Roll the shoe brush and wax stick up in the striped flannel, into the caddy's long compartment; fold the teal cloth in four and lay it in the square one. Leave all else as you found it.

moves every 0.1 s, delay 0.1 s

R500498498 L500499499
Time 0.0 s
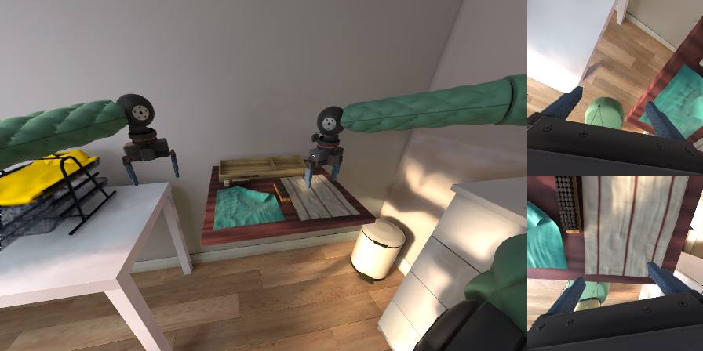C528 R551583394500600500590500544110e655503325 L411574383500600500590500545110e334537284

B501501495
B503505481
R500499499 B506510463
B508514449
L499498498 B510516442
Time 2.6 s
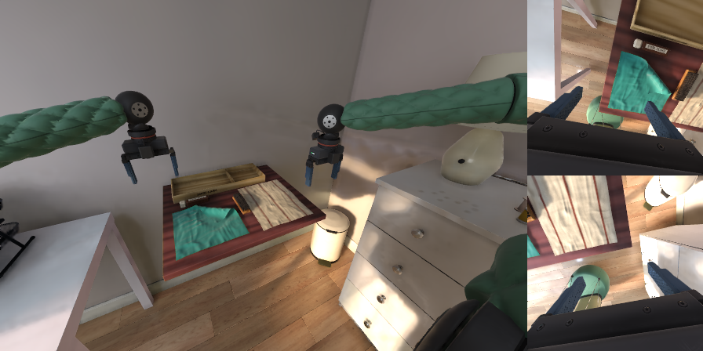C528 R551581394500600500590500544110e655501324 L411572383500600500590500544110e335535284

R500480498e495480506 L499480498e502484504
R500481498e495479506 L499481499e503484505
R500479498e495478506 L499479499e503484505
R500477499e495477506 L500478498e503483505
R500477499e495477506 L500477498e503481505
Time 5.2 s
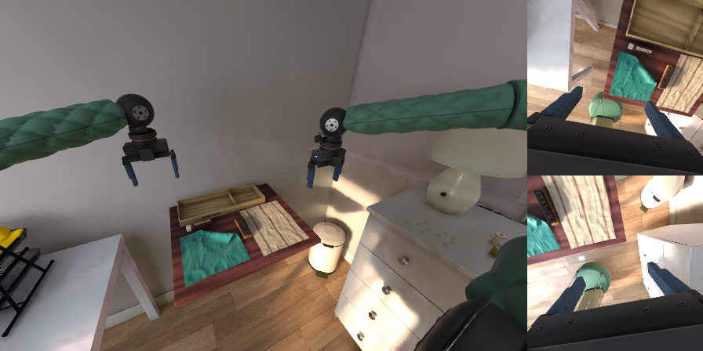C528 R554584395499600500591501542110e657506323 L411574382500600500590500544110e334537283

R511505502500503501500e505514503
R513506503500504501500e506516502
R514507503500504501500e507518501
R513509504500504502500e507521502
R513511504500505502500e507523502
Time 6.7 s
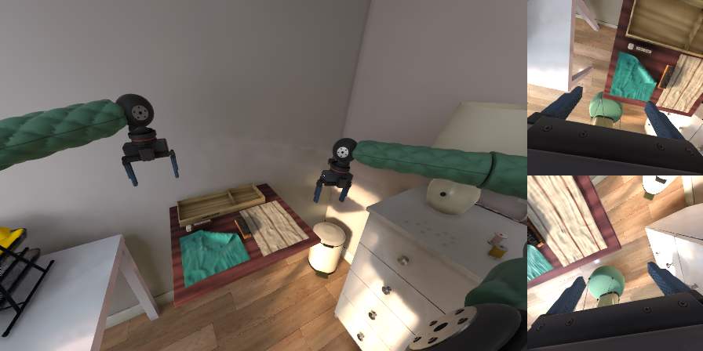C528 R564614403487599494597515522110e668554324 L411574382500600500590500544110e334538283

R480526503499501502500e486560520
R474525504499500502500e481561523
R470523504498499501500e477553526
R469522503498498500500e475545526
R465519503499498500500e472542527
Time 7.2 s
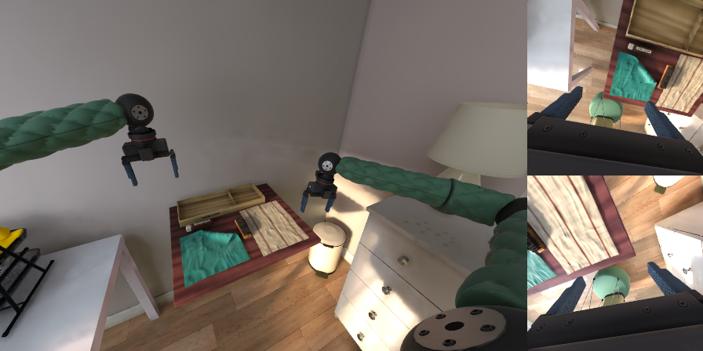C528 R550628406484598490596518522110e660578335 L411574382500600500590500544110e334537283

R463517503500498500500e470538527
R461514503500497500500e467535528
R459512502500496499500e465531529
R458510501501496499500e463526529
R457508500501496498500e462523529
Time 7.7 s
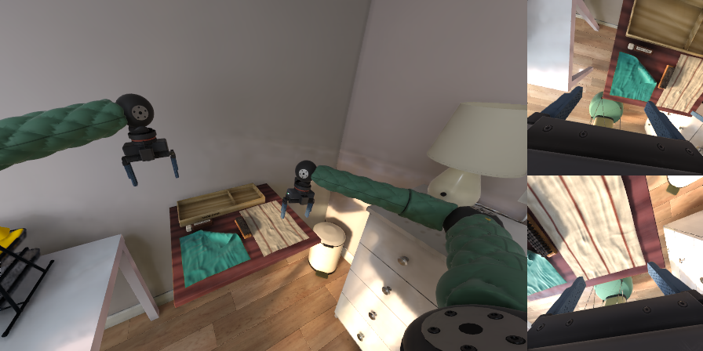C528 R529636408486598488595517528110e644593348 L411574382500600500590500544110e334537283

R457505500502496498500e460519529
R457503499502495498500e460516528
R458501499502495498500e461512526
R460500498503496498500e461509525
R463498498503496498500e463507523
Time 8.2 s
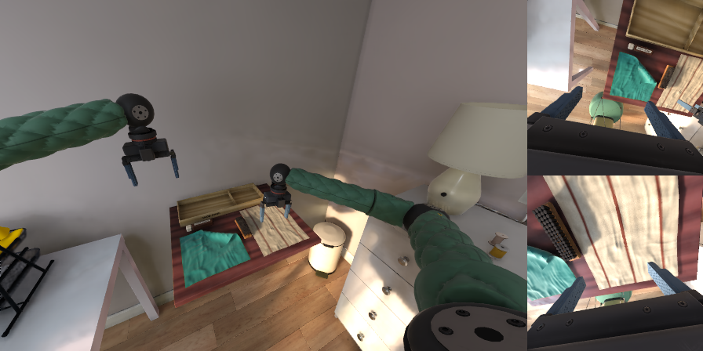C528 R507639408491599491593512536110e626600362 L411574382500600500590500544110e335537283

R465497497503496497500e465506521
R467495497503496497500e466503520
R470495497503496498500e467501518
R473495497503497498500e471501515
R476495497503498498500e473499514
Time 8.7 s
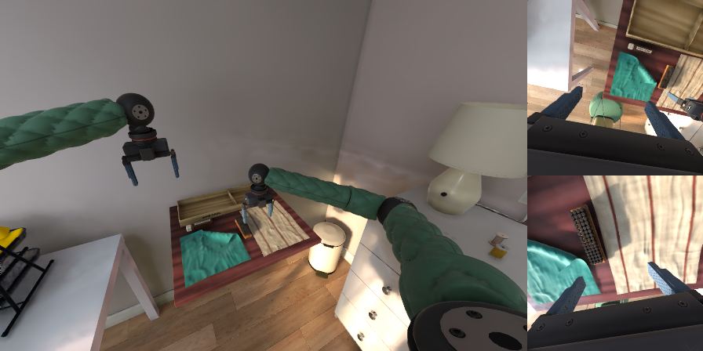C528 R490638407497600496590505543110e611600371 L412574382500600500590500544110e335537283

R479495497503498498500e476499512
R483495497502498498500e479500510
R486496497502498499500e482500508
R489496498502498499500e485499507
R492497498
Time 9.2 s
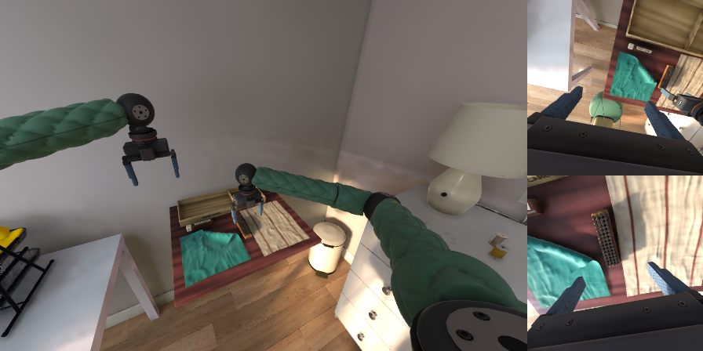C528 R481636407500600500589500546110e603598376 L412574382500600500590500544110e335537283

R495498498
hold
hold
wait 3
R500496498
R500496497
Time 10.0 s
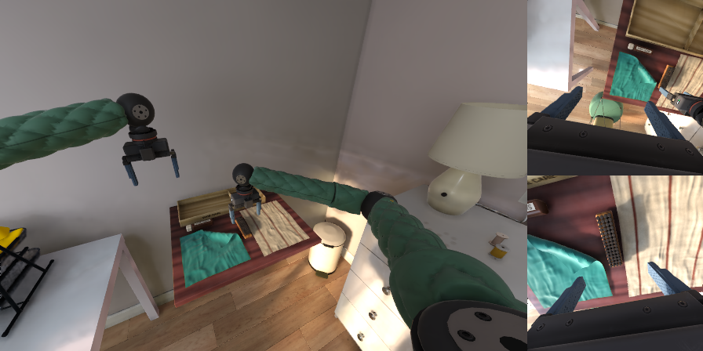C528 R480636406500600500588500547110e601598376 L412574382500600500590500544110e335537283

hold
hold
hold
R500499499500500500476 L500507502500505500495
R500501499500500500460 L499517507500511500484
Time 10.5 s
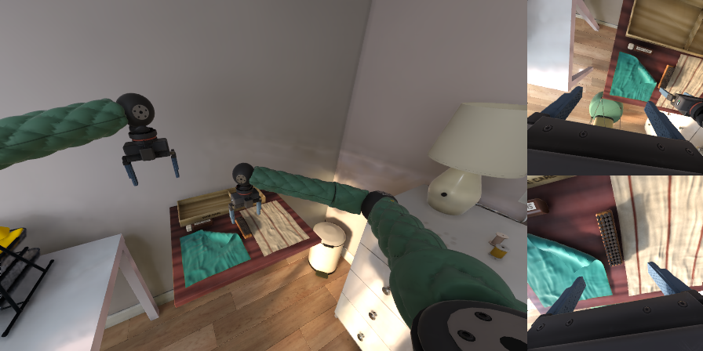C528 R480636406500600500588500547110e602598376 L412575383500600500591500542110e335538283

R500505499500500500460 L499531513500519500500
R500509499501500500460 L498541518500526500472
R500518499501500500469 L498549520500530500500e510529517
R499525499 L498551521501532500488e511529517
R499524499 L499551521501532500500e513529518
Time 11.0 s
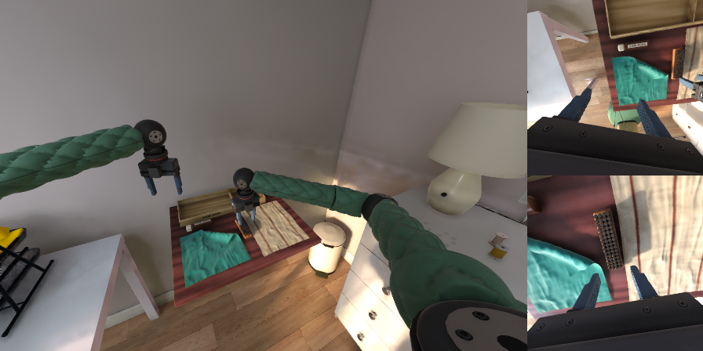C528 R480645406500600500588500547053e602601375 L411599393500600499600500495069e339551289

R500517498 L498551521501532500487e514529518
R501509498 L499551522501532500500e515529517
R500502499 L499551522501532500485e517530518
L499551522501533500500e519530519
L498549520500532500500e520529518
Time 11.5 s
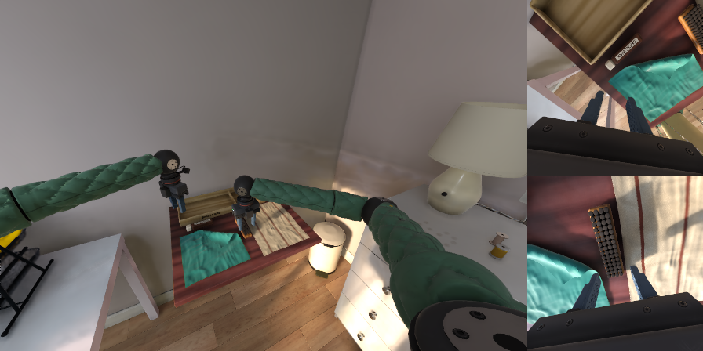C528 R480649406500600500588500547053e602603374 L411627405500600500579500438041e345564297

L498547519500530500500e521527518
L499543517501527500500e520525516
L499533512501521500500e517521513
L499521508501514500500e513515509
L500510503501507500500
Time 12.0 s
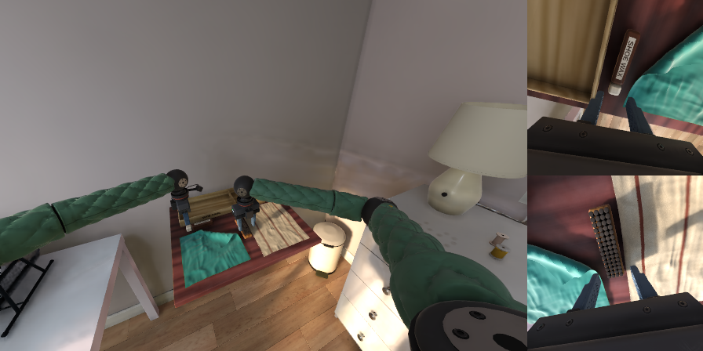C528 R480649406500600500588500547053e602603373 L410648414500600500545500411041e352574302

L500503500
hold
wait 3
L500497498
L501496498
hold
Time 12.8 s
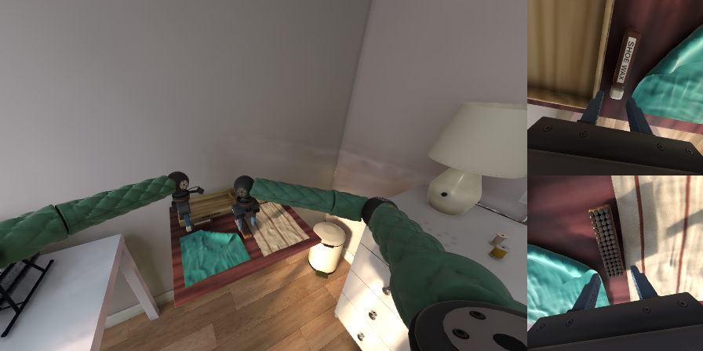C528 R480649406500600500588500547053e602603374 L410649414500600500543500410041e352574302

hold
hold
R499503498 L500504497500499500500
R499509497 L500510496500498500500
R499515497500501500500 L500516496500498500500
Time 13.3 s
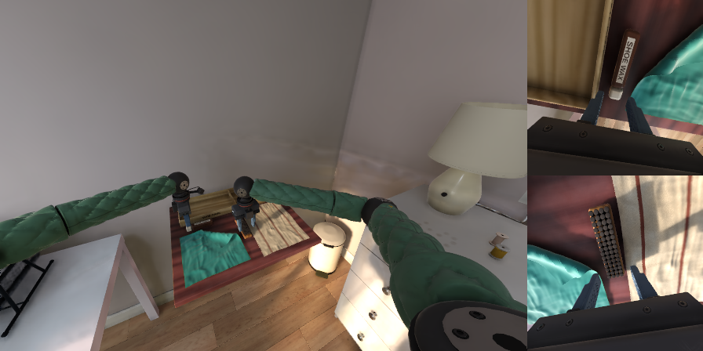C528 R480652406500600500588500547053e602604373 L411651413500600500544500410041e352576302

R499517498 L500519497500498500500
R500516498 L500518497
R500512499 L500513498
R499507499 L500507499
R499503499500500500472 L500504498500500500473
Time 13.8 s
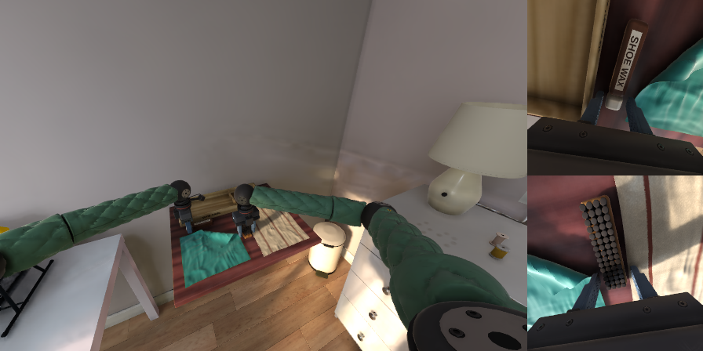C528 R480660406500600500589500546053e602607372 L411660413500600500546500411041e353581302

hold
R500498498 L499498499
hold
hold
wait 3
R500490500500499500500 L500491498e505497505
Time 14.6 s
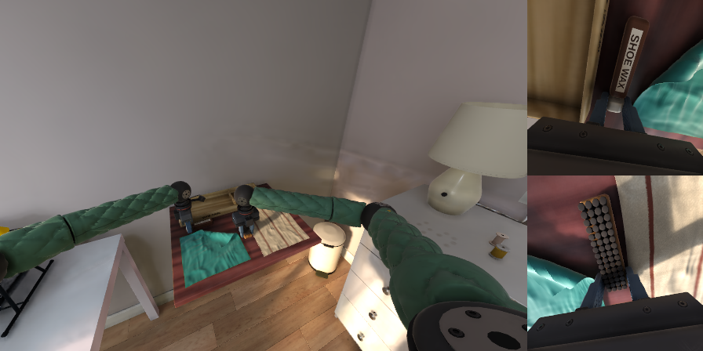C528 R480660405500600500589500546037e602607372 L411660413500600499546500411025e353581302

R503483502500496500500 L500481498
R513481509500486500500 L501468499
R523484518500475500500 L506461499
R530490524500468500500 L523466500e511489511
R533497526500465500500e516484498 L540478500500501500500e521493519
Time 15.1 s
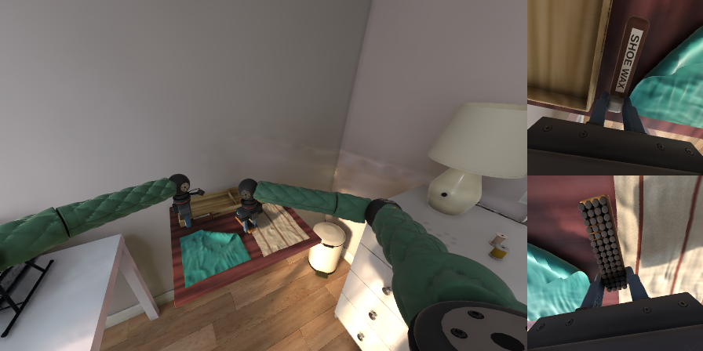C528 R487653411500600499574500568037e609601372 L413647413500600500546500411025e353573303

R533500526501464500500 L552491500e527501522
R532499526501464500500 L555498501e531507523
R532499525501464499500 L557502500500501499500e534510524
R532498525500464500500 L557501500e536507525
R532499525500464500500 L556501500501501500500
